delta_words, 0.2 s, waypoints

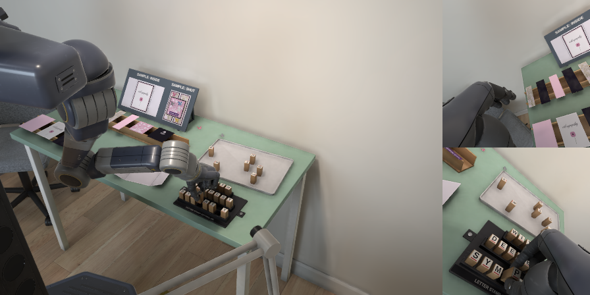R -61 743 832, 0 100 0, 54 0 84, 4, tips 15 33 124, 16 59 126, 7 45 63, -10 42 56, -22 41 51. L -679 480 1219, 0 100 0, -30 0 -95, 96, tips 15 12 123, 21 -106 124, 4 -106 125, -13 -107 122, -28 -104 102. Base. Camera 801, 0 57 82, 100 0 0

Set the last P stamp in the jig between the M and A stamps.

R right 1 down 4 away 1 cw 1 close 4t501511497i501489497m500500500r500500500l501499501 L tipaway 0 B500500500
